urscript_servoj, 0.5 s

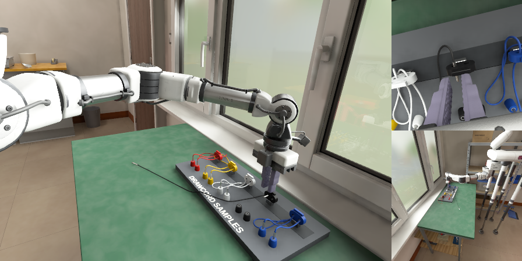R joints -32 89 96 86 -89 -84 -47, 803 -108 82, 0 1 -100, -12 -99 -1, 15. Torso joints 650. Base. Camera 319 -412 452, 55 75 -37, 81 -58 3
servoj([-0.5543, 1.5549, 1.6818, 1.4964, -1.5611, -1.4645, -0.8257])
rq_move(221)
set_torso([0.650])
set_base([0.000, 0.000, 0.0000])

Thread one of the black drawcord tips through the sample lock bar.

servoj([-0.5591, 1.5132, 1.7228, 1.5078, -1.5232, -1.4220, -0.8377])
set_base([0.000, 0.000, -0.0002])
